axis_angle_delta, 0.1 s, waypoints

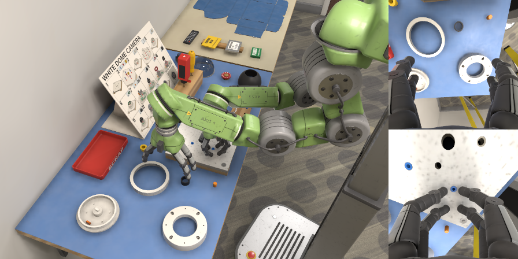R 381 159 53, -1 -1 -100, -70 -71 1, 17, tips 18 -17 147, 18 17 147, -18 15 146, -18 -15 146. L 407 388 190, 0 -1 -100, -99 -17 0, 126, tips 18 74 147, 18 -74 147, -18 -74 147, -18 74 147. Base. Camera -27 900 1042, 38 -57 -72, -82 -57 2

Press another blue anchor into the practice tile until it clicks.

right position: 0.0 0.1 0.1; rotation: 0.76 -0.51 0.40 0.6; gripper: 1.8; thumb: 0.0 0.0 0.0; index: 0.0 0.0 0.0; middle: 0.0 0.1 0.0; ring: 0.0 0.0 0.0
left position: 0.0 0.0 0.0; rotation: 0.22 0.26 0.94 0.8
base: 0.0 0.0 0.0
